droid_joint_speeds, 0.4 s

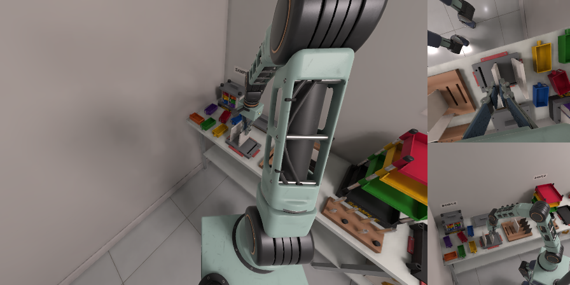R joints 1 25 -6 109 -1 42 42, 502 -65 104, 5 -6 -100, 74 68 0, 6. Torso joints 338. Base. Camera -4 131 647, 63 -3 -78, -6 -100 0

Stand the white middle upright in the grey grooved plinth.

[0.01, -0.01, 0.00, 0.05, 0.00, -0.04, -0.01, 1.00, 0.000, 0.000, 0.000, 0.000]
